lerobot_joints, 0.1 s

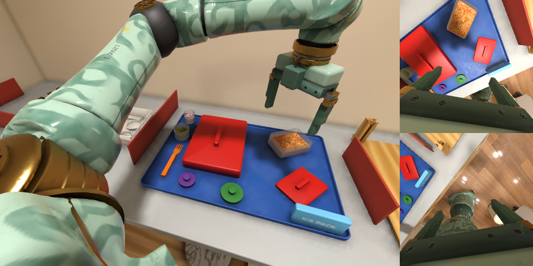R joints 138 40 -94 114 -95 119 -145, 383 -152 293, 0 0 -100, 0 -100 0, 110. L joints 119 41 -94 92 147 -121 84, 523 220 213, -1 -1 -100, -15 -99 1, 110. Torso joints 275. Base. Head 52 40. Camera 145 67 460, 48 60 -64, 78 -62 0
{"right_j1.pos": 138.2, "right_j2.pos": 40.1, "right_j3.pos": -94.0, "right_j4.pos": 114.2, "right_j5.pos": -95.5, "right_j6.pos": 119.3, "right_j7.pos": -145.3, "right_grip.pos": 100, "left_j1.pos": 119.4, "left_j2.pos": 41.1, "left_j3.pos": -94.5, "left_j4.pos": 91.8, "left_j5.pos": 146.8, "left_j6.pos": -121.0, "left_j7.pos": 84.2, "left_grip.pos": 100, "t1.pos": 275.4, "forward.pos": 0.0, "left.pos": 0.0, "turn_left.pos": 0.0, "pan.pos": 51.5, "tilt.pos": 40.1}

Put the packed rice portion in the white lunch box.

{"right_j1.pos": 138.1, "right_j2.pos": 40.1, "right_j3.pos": -94.0, "right_j4.pos": 114.2, "right_j5.pos": -95.5, "right_j6.pos": 119.3, "right_j7.pos": -145.3, "right_grip.pos": 100, "left_j1.pos": 112.5, "left_j2.pos": 38.5, "left_j3.pos": -91.8, "left_j4.pos": 83.9, "left_j5.pos": 139.5, "left_j6.pos": -119.2, "left_j7.pos": 73.7, "left_grip.pos": 100, "t1.pos": 275.4, "forward.pos": 0.2, "left.pos": 0.0, "turn_left.pos": 0.0, "pan.pos": 51.5, "tilt.pos": 40.1}
